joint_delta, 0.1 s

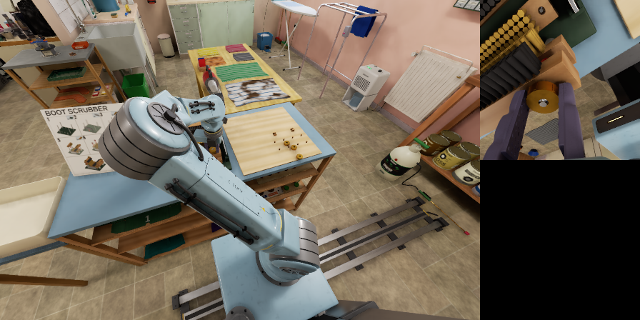R joints -61 43 -70 115 30 69 155, 488 102 145, 0 0 -100, -45 -89 0, 30. Torso joints 484. Base. Head -19 52. Camera 11 160 665, 59 -20 -78, -32 -95 0

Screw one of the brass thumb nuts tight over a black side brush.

R478537453502525544543470 B500500500
